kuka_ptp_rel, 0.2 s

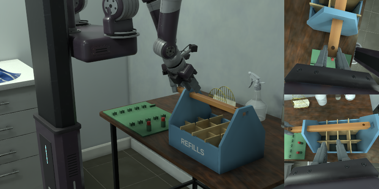R joints 70 12 74 104 114 43 -13, 265 -349 283, 64 6 -77, 9 -100 -1, 30. L joints -37 50 42 69 65 19 62, 375 -132 205, -3 -35 -94, -100 5 2, 26. Torso joints 923. Base. Camera -675 -1377 701, 54 79 -30, 82 -57 -3

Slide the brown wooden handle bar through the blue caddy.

L: PTP_REL {A1 -0.92, A2 1.14, A3 -1.62, A4 0.00, A5 -0.77, A6 -0.09, A7 1.73}
L: GRIP(0.4)
